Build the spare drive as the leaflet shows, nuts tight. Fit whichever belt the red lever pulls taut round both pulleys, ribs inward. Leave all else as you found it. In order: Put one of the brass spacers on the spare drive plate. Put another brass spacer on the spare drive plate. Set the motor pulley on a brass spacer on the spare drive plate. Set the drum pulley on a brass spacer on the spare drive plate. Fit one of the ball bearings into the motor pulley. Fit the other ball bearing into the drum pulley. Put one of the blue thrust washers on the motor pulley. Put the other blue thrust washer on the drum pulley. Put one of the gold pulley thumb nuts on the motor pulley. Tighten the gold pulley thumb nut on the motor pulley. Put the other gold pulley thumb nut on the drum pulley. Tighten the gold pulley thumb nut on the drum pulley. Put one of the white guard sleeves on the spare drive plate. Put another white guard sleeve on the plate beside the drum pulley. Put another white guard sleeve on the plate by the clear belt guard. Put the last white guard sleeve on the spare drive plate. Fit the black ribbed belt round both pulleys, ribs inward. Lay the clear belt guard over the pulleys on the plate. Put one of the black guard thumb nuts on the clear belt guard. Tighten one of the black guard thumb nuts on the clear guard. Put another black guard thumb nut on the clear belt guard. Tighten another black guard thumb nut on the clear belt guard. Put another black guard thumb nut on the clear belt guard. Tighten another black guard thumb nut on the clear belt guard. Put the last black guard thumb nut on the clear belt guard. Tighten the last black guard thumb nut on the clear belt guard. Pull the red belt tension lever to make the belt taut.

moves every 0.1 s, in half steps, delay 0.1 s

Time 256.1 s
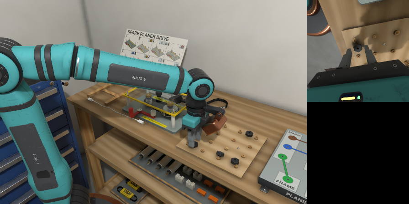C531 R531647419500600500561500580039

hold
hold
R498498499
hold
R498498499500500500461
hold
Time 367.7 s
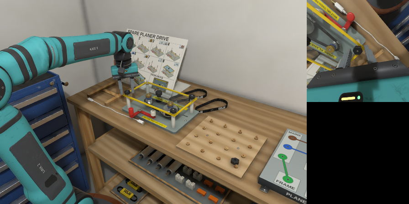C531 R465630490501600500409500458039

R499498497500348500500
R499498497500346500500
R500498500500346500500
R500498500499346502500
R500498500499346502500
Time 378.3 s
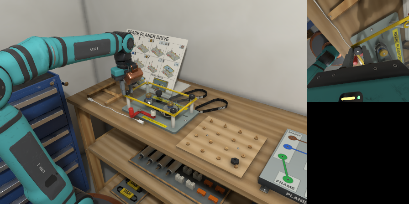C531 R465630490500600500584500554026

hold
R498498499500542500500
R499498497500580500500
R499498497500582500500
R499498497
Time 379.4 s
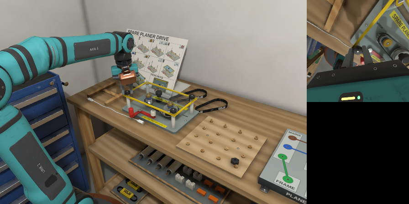C531 R465630490500600500598500519027

R499490497
R503472495500498500500
R510458487500494500500
R528460472500482500500
R548472452498468499500
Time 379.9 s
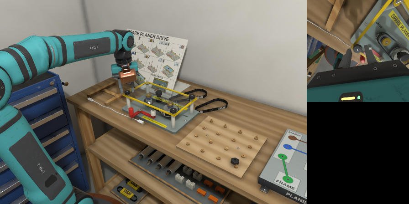C531 R466628490500600500598500519039

R571488428497452501500
R590494411496438500500
R602496399495430501500
R607498393495426501500
R609498390495426501500
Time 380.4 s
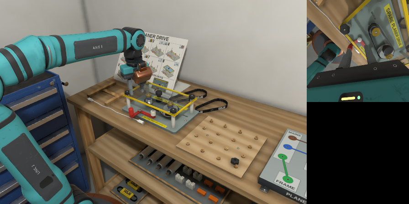C531 R481624475500600498585502553039

R609498390496426502500
R609498390496426502500
R609498390496426502500
R609498390495424501500
R609498390495424501500
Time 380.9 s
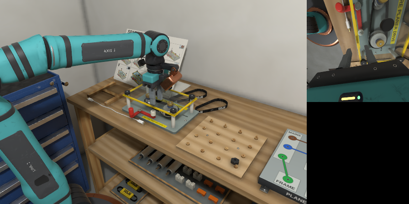C531 R503624454499600496550505587039

R609498390494424503500
R611498391495426504500
R611498391495426504500
R611498391495426504500
R609498390494424506500
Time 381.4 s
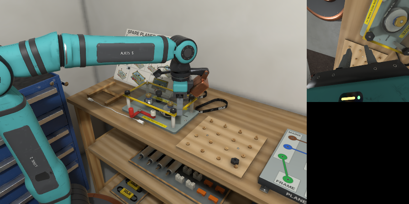C531 R524624434499600493502507600039

R609498390494424506500
R609498390496424507500
R609498390496426507500
R606498392496428507500
R603500398496430507500
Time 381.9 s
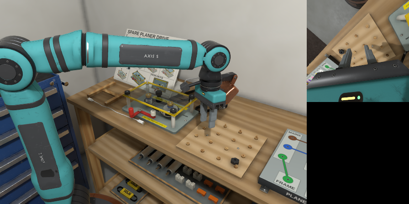C531 R543624415498599490457508590039

R589510410496438507500
R572524426496450507500
R547554451498468503500
R525578473497482501500
R506584485
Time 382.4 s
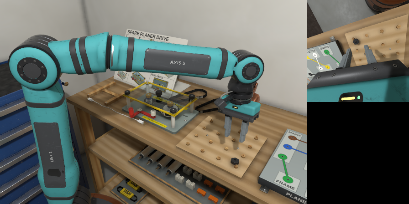C531 R561629398498599487425507566039

R499574490
R497546494
hold
R498506499
hold
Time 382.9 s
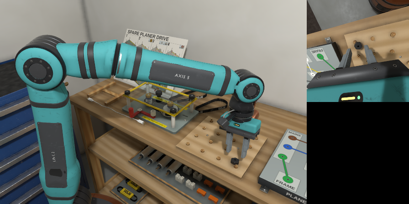C531 R562640397498599487424507564039

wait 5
R496496500
hold
hold
hold
hold
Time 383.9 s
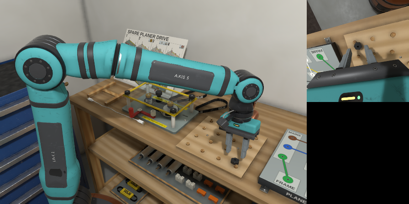C531 R561641397498599487424508564039

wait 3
R498514496
R498530496
R497542494497500501500
R499542495
R498530496
R498516496500500500500
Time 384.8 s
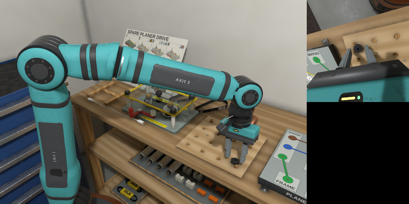C531 R561646396498599486424508564039

hold
hold
hold
R497498501500500500461
hold
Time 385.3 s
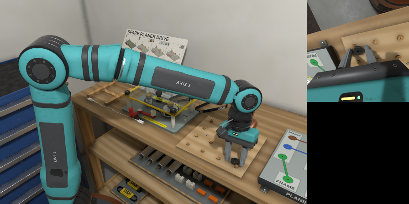C531 R561648396498599486424508564039

hold
hold
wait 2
R499480502
R498456503
R498412503
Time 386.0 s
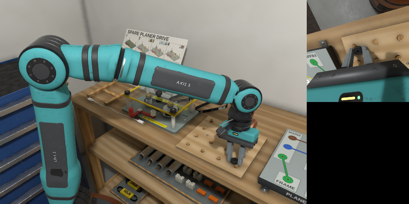C531 R561647396498599486424508564026

R496376502500498500500
R490350513500492500500
R480348527501480503500
R463378557502460504500
R445418584505440507500
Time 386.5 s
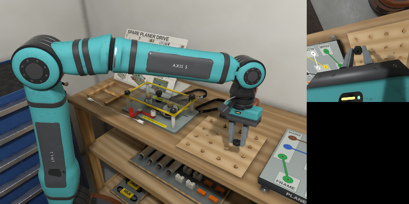C531 R561627398498599486421508561026

R432456606506426510500
R424480616506418510500
R423494622506414510500
R422498624507412511500
R421500625507412511500
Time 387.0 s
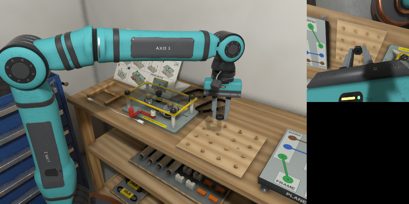C531 R547616419499599488401501514026

R422500624506412510500
R420500623507412508500
R419500624507412508500
R419498624507412508500
R421500625507412508500
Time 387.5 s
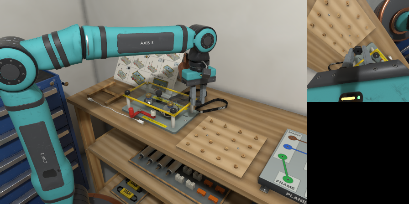C531 R534616441500600490408496462026

R421500625507412508500
R421500625506412506500
R419500624506412506500
R419500624506412506500
R421500625506412506500
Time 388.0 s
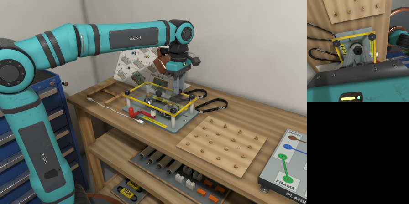C531 R518616467500600493450494414026

R421500625506412506500
R421500625507412504500
R421500625507410504500
R421500625505410503500
R422500624505412503500
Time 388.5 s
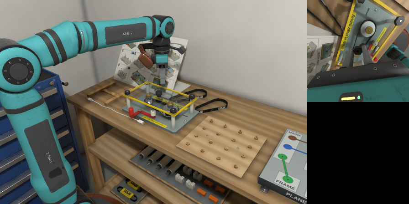C531 R504616489500600496501496400026

R426500621505414503500
R429500611506420501500
R444510590504436500500
R458522566504454500500
R475536539502472501500
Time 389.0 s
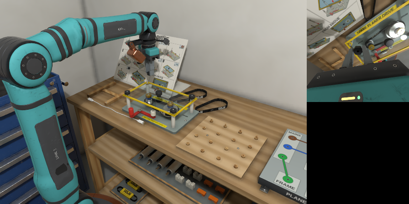C531 R490617511500600499554499416026

R487542518
R494534506
R498520499
hold
hold
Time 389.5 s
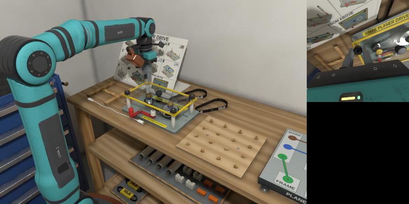C531 R487623516500600500564500423026

hold
hold
hold
hold
hold
R501498498
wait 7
R497506498
R497514498
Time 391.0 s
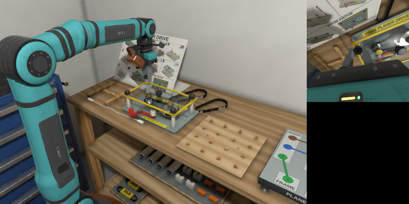C531 R488624516500600500564500423026

R497518498
R497516498
R498510499
hold
hold
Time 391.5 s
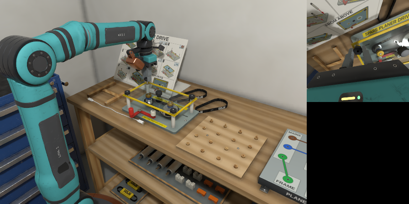C531 R487627516500600500564500423026

hold
R499498497
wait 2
R498502499
R498508499
R498512499
R499512497500508500500
R499508497500546500500
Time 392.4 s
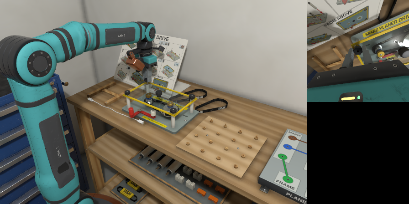C531 R487628516500600500564500423026

R499504497500592500500
R499500497500628500500
R499500497500646500500
R498500496500652500500
R498500496500654500500
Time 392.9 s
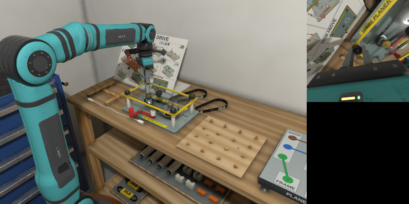C531 R487629516500600500513500401025

R498500496500654500500
R498500496500654500500
R497500498500654500500
R497500498500656500500
R497500498500656500500
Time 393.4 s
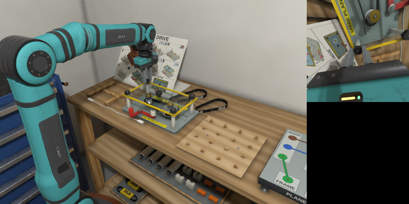C531 R487629516500600500416500446025

R497500498500654500500
R497500498500654500500
R497500498500654500500
R497500498500654500500
R496500500500654500500
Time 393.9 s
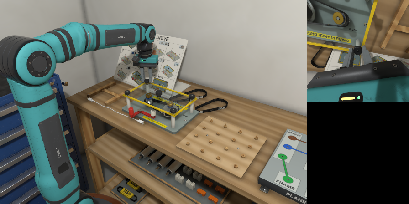C531 R487629516500600500407500536025

R496500500500654500500
R496500500500656500500
R497500501500656500500
R497500501500656500500
R497500501500654500500
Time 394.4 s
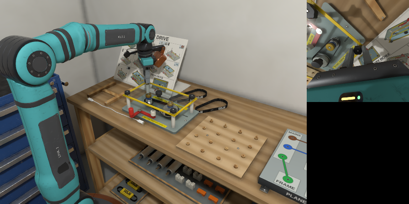C531 R487629516500600500494500600025

R497500501500654500500
R498500499500654500500
R498500499500654500500
R498500499500654500500
R498500499500654500500
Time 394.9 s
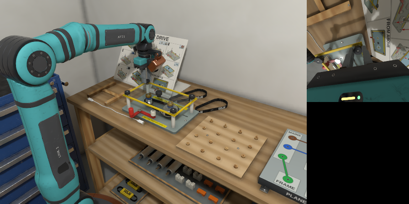C531 R487629516501600500583499556025

R498500499500654500500
R498500499500622500500
R498500499502578501500
hold
hold
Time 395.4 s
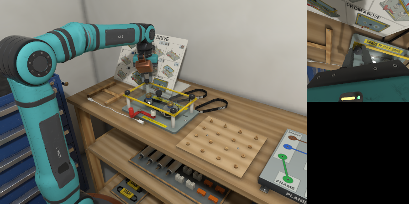C531 R487629516500600500597499477025

hold
hold
R498498499500494500514
R498498499500484500500
R498498499500446500500
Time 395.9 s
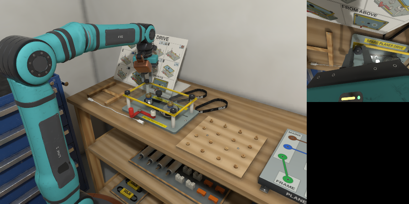C531 R487629516500600500597500475035

R498498499500404500500
R498498499500370500500
R499498497500354500500
R499498497500350500500
R499498497500348500500
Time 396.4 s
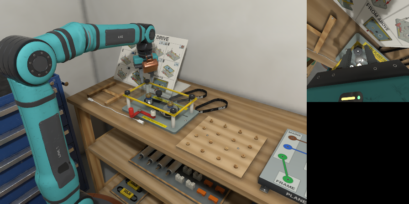C531 R487629516500600500591500542039

R498498499500348500500
R498498499500346500500
R498498499500346500500
R499498497500346500500
R499498497500346500500
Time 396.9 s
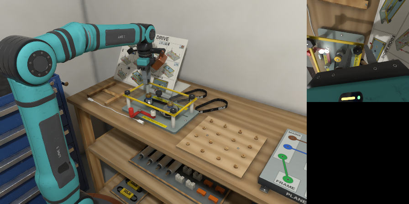C531 R487630516500600500521500598039

R499498497500348500500
R498498499500348500500
R498498499500348500500
R498498499500346500500
R499498497500346500500
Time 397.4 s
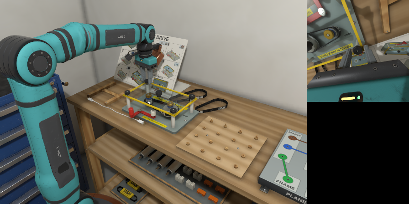C531 R487630516500600499427501568039

R499498497502346501500
R499498497500346500500
R498498499500346500500
R498498499500348500500
R498498499500348500500
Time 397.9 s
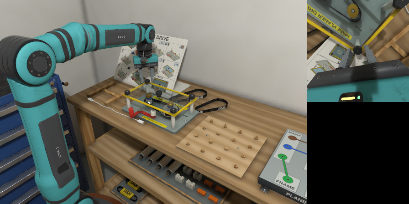C531 R487630516501600500404500472039

R499498497499348502500
R499498497500346500500
R499498497500346500500
R498498499500346500500
R498496499500346500500
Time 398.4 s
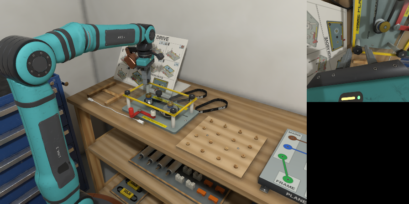C531 R487630516500600500484500401039

R498496499498348499500
R498498499498380499500
R499498497498424499500
R499498497500466500500
hold
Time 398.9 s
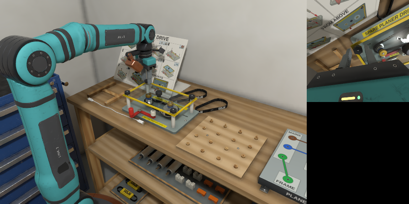C531 R487630516500600500562500421039

hold
hold
R500498500500504500461
R500498500500514500500
R498498499500552500500
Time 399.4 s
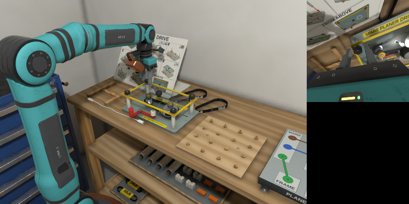C531 R487630516500600500563500422027

R498498499500596500500
R498498499500630500500
R498498499500646500500
R498498499500652500500
R498498499500652500500
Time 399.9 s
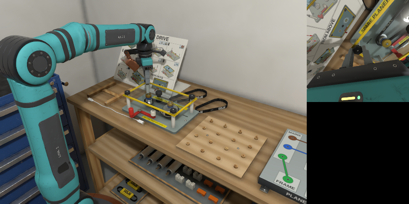C531 R487630516500600500500500400026

R499498497500654500500
R499498497500654500500
R499498497500654500500
R499498497500654500500
R499498497500652500500
